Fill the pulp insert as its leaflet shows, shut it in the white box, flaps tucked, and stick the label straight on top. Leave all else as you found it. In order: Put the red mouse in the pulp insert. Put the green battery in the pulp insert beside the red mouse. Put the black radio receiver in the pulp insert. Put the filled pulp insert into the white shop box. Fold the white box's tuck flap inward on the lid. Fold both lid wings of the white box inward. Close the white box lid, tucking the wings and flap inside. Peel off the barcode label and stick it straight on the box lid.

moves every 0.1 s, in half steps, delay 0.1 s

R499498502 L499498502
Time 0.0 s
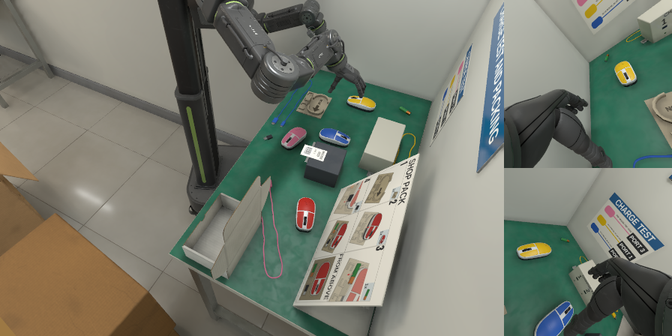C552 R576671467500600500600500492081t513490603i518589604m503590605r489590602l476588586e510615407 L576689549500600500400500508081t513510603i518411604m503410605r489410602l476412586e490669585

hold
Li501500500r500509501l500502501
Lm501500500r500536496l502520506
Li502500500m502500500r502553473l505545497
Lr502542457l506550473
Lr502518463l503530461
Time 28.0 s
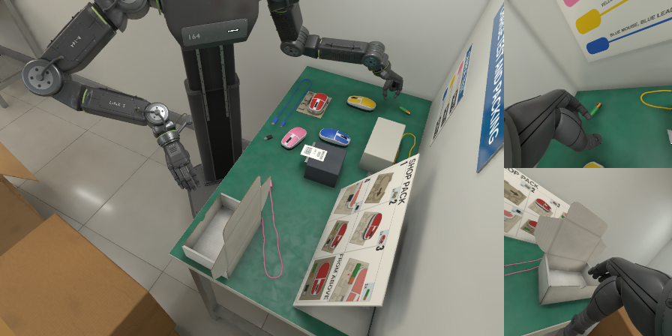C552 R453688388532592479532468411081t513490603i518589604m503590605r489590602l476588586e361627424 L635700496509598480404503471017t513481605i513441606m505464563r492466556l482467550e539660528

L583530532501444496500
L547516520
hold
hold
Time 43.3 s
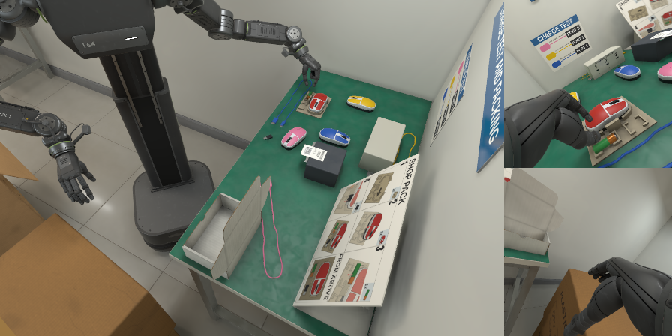C552 R380687378532592479532468411081t513490603i518589604m503590605r489590602l476588586e288627413 L557703522504595471414518547010t513477605i513445606m505464561r491466555l482467549e467647536

L447482424511522498500
L427478394514530498500
L414480377517534497500
L410484369514534498500
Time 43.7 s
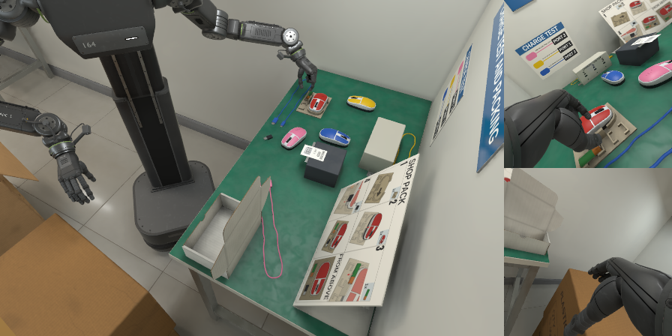C552 R380687378532592479532468411081t513490603i518589604m503590605r489590602l476588586e288627413 L550701512502597476419516557018t513481605i513439606m505463562r491466556l482467550e461648537

L410492366514534498500
L410498366512534497500
L410504366514534495500
L409510368514534495500
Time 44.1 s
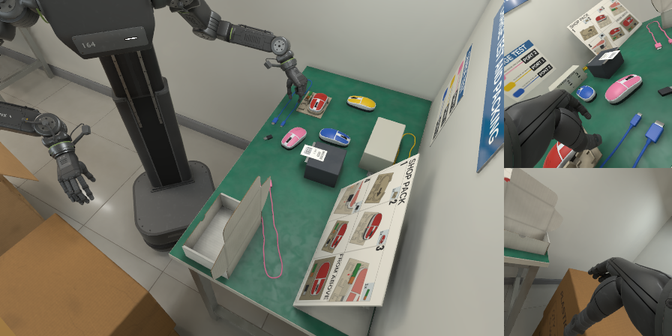C552 R380687378532592479532468411081t513490603i518589604m503590605r489590602l476588586e288627413 L536700492500599485431511572018t513482605i513439606m505463562r491467556l482467550e454649539

L409516368512536494500e491512488
L410524369512536494500e504510488
L416528378513536492500
L438522412509528494500
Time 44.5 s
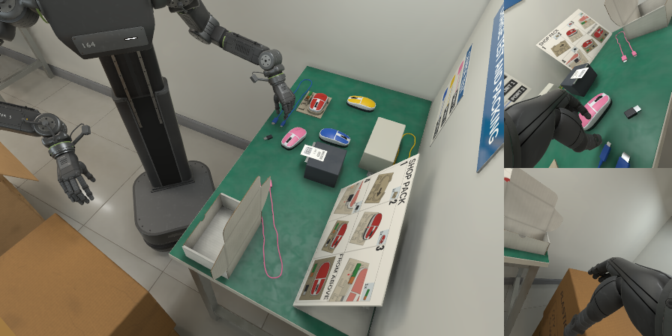C552 R380688377532592479532468411081t513490603i518589604m503590605r489590602l476588586e288627413 L523703471501600492446507584018t513482605i513439606m505463562r491467556l482467550e451651537

L464514448
hold
L493502492
hold
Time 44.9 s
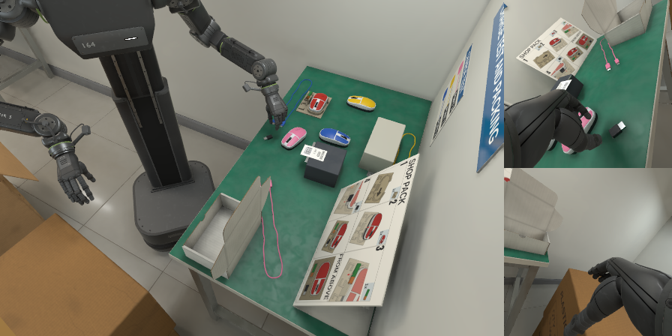C552 R380688377532592479532468411081t513490603i518589604m503590605r489590602l476588586e288627413 L517706463503600495454505589018t513482605i513439606m505463562r491467556l482467550e452652535

hold
hold
L485520497
L473538493e488502499
L467552491e495498504
